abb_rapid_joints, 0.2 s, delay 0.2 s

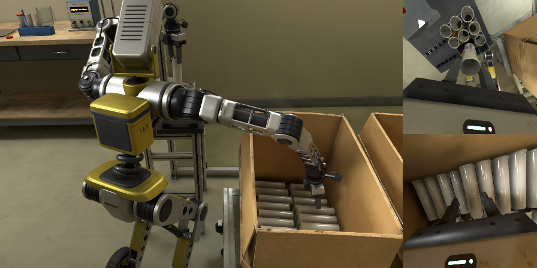R joints 51 77 -104 66 96 -29 58, 312 -617 530, 14 -15 -98, -92 -39 -7, 53. L joints 122 24 -89 90 119 -103 50, 399 68 1025, 1 0 -100, -35 -94 0, 41. Torso joints 256. Base. Camera -796 -694 1483, 75 41 -51, 46 -89 -4
T_ROB_R: MoveAbsJ [50.8,77.4,-104.0,66.2,96.1,-29.4,58.3], vmax, fine, tool0;
T_ROB_R: g_MoveTo 52.7;
T_ROB_L: MoveAbsJ [121.7,23.9,-88.6,90.4,119.3,-103.0,50.2], vmax, fine, tool0;
T_ROB_L: g_MoveTo 41.3;
Set_torso [256.4];
Set_base [0.0,0.0,0.0];

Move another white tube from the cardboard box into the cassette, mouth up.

T_ROB_R: MoveAbsJ [51.2,75.9,-105.8,64.8,97.4,-28.0,58.0], vmax, fine, tool0;
T_ROB_L: MoveAbsJ [121.7,23.8,-88.5,90.4,119.4,-103.1,50.2], vmax, fine, tool0;
T_ROB_L: g_MoveTo 28.2;
